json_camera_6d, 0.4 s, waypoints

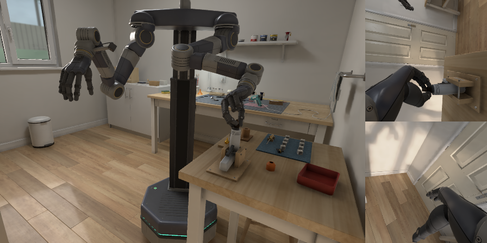R -357 -97 725, -3 96 28, -4 28 -96, 96, tips 15 -12 123, 21 106 124, 4 106 125, -13 107 122, -28 104 102. L 177 5 665, 8 91 -42, 94 7 33, 6, tips 12 -35 124, 24 -57 124, 5 -57 125, -9 -40 59, -21 -40 53. Base. Camera 335, 3 -96 -28
{"right": {"position": [-0.357, -0.097, 0.725], "rotation": [0.999, 0.038, -0.034, -0.044, 0.283, -0.958], "gripper": 0.096, "thumb": [0.015, -0.012, 0.123], "index": [0.021, 0.106, 0.124], "middle": [0.004, 0.106, 0.125], "ring": [-0.013, 0.107, 0.122], "little": [-0.028, 0.104, 0.102]}, "left": {"position": [0.177, 0.005, 0.665], "rotation": [-0.332, 0.419, 0.845, 0.940, 0.070, 0.335], "gripper": 0.006, "thumb": [0.012, -0.035, 0.124], "index": [0.024, -0.057, 0.124], "middle": [0.005, -0.057, 0.125], "ring": [-0.009, -0.040, 0.059], "little": [-0.021, -0.040, 0.053]}, "base": [0.000, 0.000, 0.000]}

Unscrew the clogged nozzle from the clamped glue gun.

{"right": {"position": [-0.357, -0.096, 0.724], "rotation": [0.999, 0.037, -0.034, -0.044, 0.285, -0.958], "gripper": 0.096, "thumb": [0.015, -0.012, 0.123], "index": [0.021, 0.106, 0.124], "middle": [0.004, 0.106, 0.125], "ring": [-0.013, 0.107, 0.122], "little": [-0.028, 0.104, 0.102]}, "left": {"position": [0.176, 0.006, 0.664], "rotation": [-0.534, 0.451, 0.715, 0.797, -0.013, 0.604], "gripper": 0.000, "thumb": [0.019, -0.068, 0.107], "index": [0.020, -0.042, 0.118], "middle": [0.005, -0.041, 0.117], "ring": [-0.010, -0.042, 0.057], "little": [-0.021, -0.041, 0.052]}, "base": [0.000, 0.000, 0.000]}
